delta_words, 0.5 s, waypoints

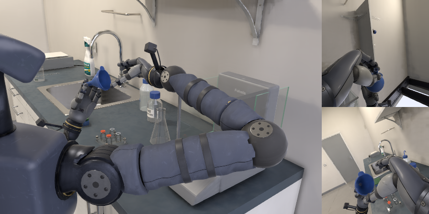R -132 245 904, -90 38 22, 10 -31 95, 96, tips 15 -9 124, 21 103 125, 4 104 125, -13 104 122, -28 102 103. L -241 287 926, 42 -84 -34, -12 32 -94, 8, tips 15 -36 124, 21 -57 125, 4 -61 126, -12 -51 121, -28 -55 109. Camera 563, 1 36 93, 100 -2 0

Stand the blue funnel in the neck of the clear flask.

R left 8 down 1 away 1 cw 1t500503500i500498500m500498500r500498500 L left 3 up 4 away 4 tipnear 1 tipright 2 close 8t501485495i499508498m501509496r500500500l500500500
